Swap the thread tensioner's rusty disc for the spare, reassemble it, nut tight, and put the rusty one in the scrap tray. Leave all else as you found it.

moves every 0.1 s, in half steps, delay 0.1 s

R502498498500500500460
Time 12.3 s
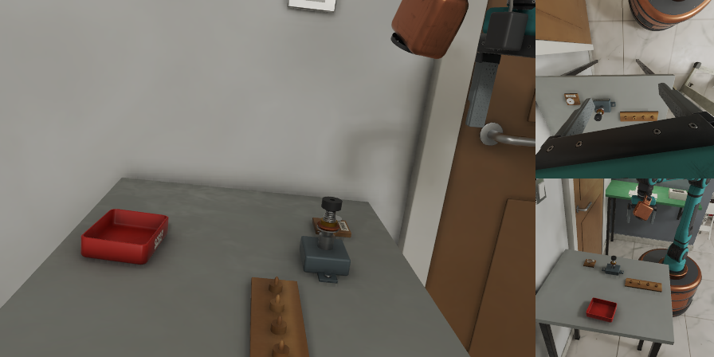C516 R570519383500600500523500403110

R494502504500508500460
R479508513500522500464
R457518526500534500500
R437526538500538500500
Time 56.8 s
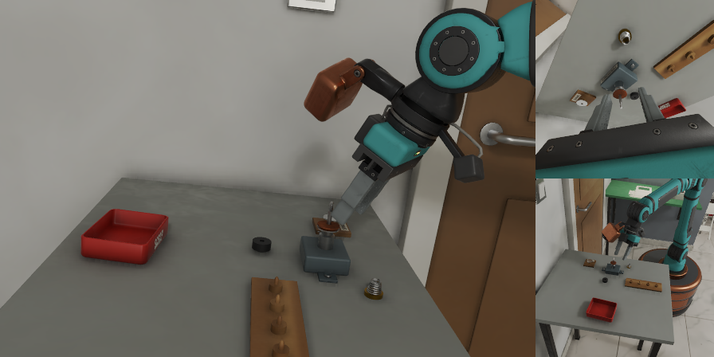C516 R533551402464590524444500417046

R481506527
R491514514
R500512504
hold
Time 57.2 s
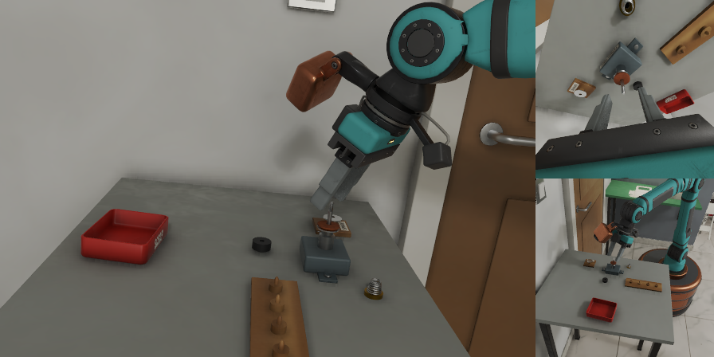C516 R528552408465590525443500418046

hold
hold
R502512498
R502526498
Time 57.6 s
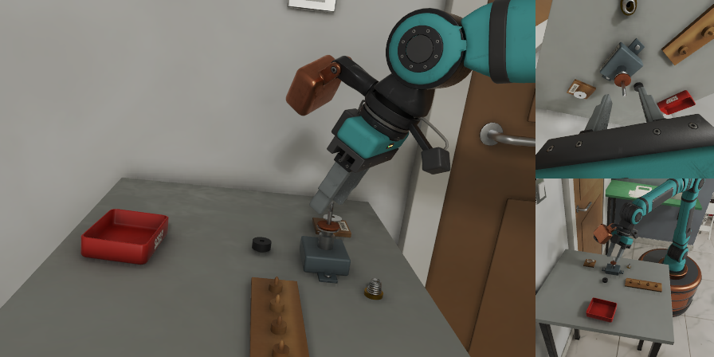C516 R528552408464590525443500418046

R502532498
R502524498
R502512498
hold
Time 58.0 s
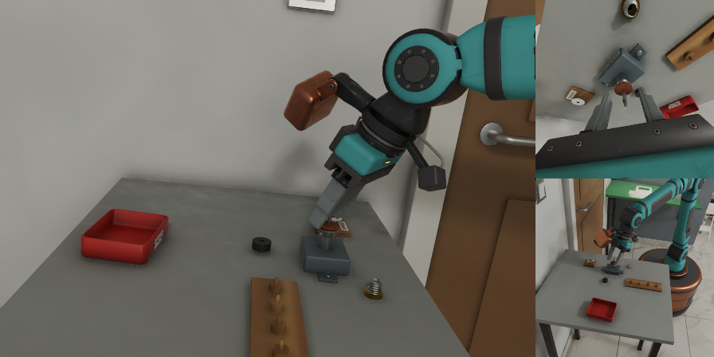C516 R528558408464590525443500418046

hold
R502496498500500500460
R502496498500500500460
R502498498500500500466
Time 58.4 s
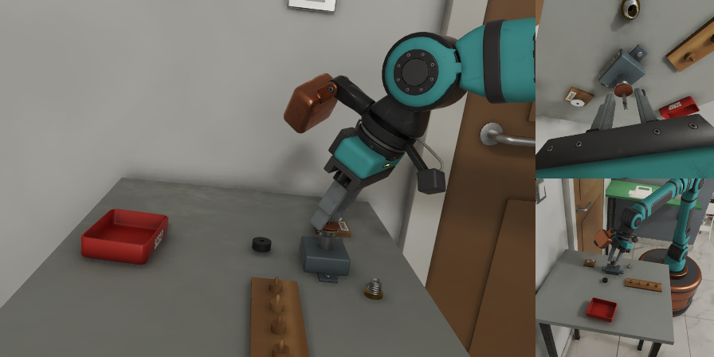C516 R528558408464590525443500418029

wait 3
R502480498
R502462498
R502444498
R500440500
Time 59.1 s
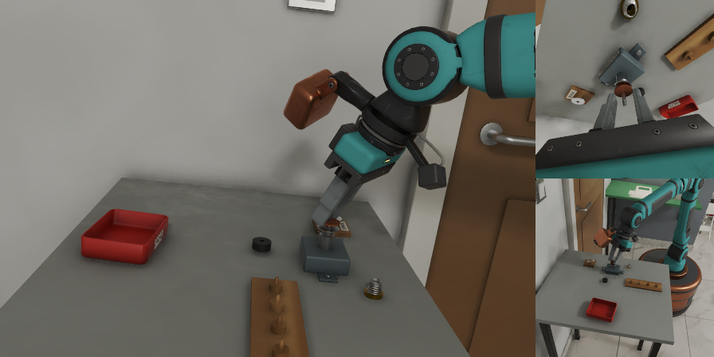C516 R528556408465590525443500418028

R486452499500498500500
R464468499500496502500
R432488497500494502500
R406498496500494502500
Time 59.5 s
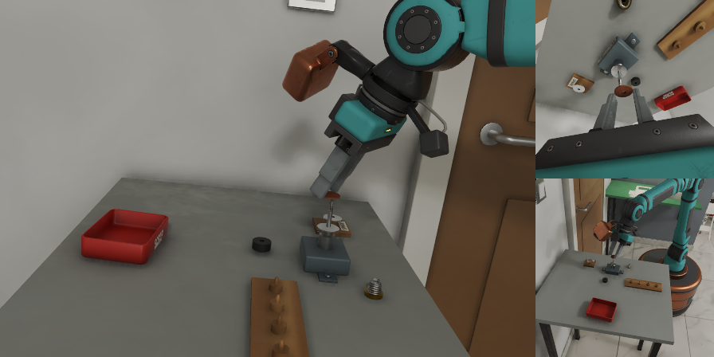C516 R525547408464590524444500417028

R388506496500494500500
R380510495502494500500
R378512495502494502500
R378514495502494504500
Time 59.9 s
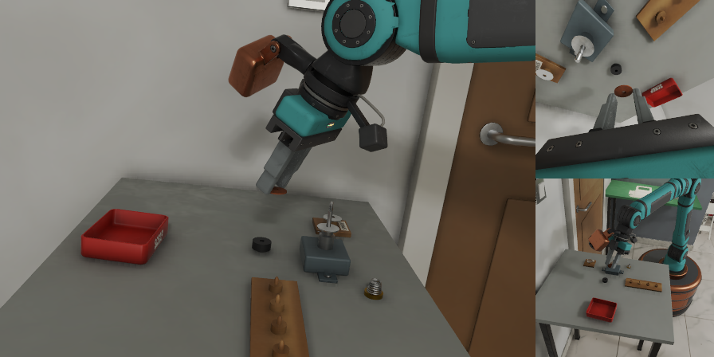C516 R506548408464590523447500415028

R380518495500492504500
R380520495500492502500
R382522496500492502500
R386524496500494502500
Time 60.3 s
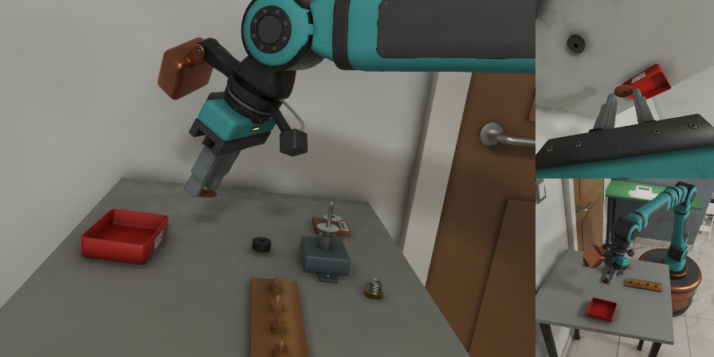C516 R481553407462590521451500413028

R400524496502494502500
R418524497502494502500
R446520496502494502500
R468518499500496502500
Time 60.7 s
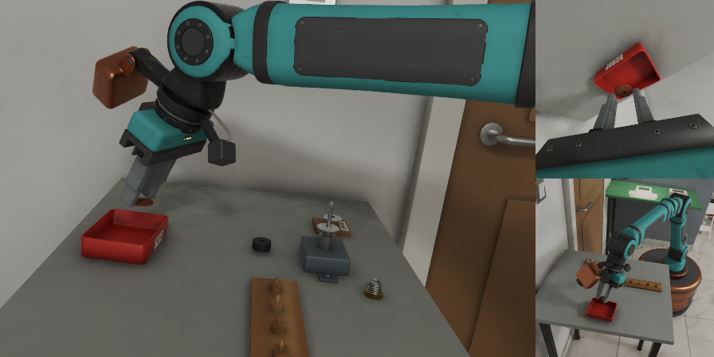C516 R464557407461590521455500411028

R488510500
hold
hold
hold
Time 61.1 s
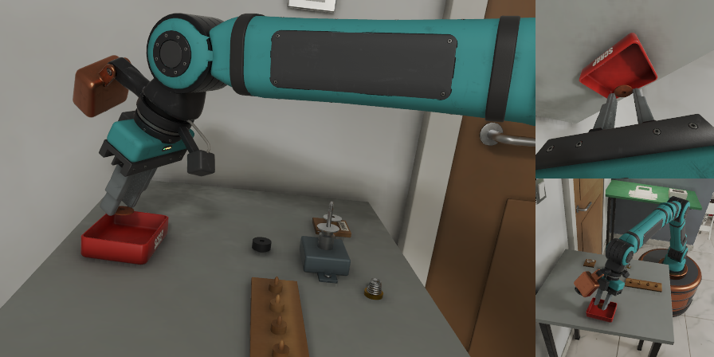C516 R459560407460589520456500410028

R506512498
R508530498
R510540498
R508538498
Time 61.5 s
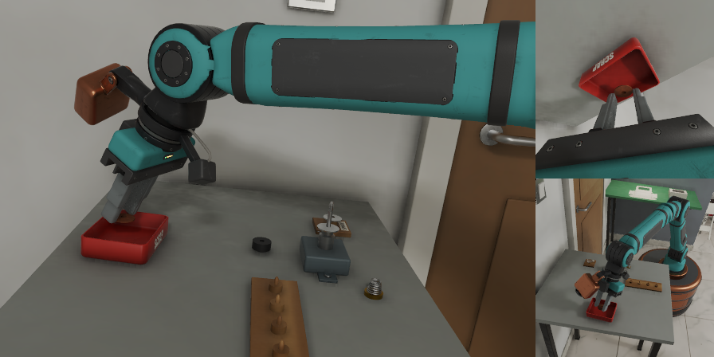C516 R460565407460589520456500410028

R506530498
R504524498500500500510
R502512498500500500508
R502504498
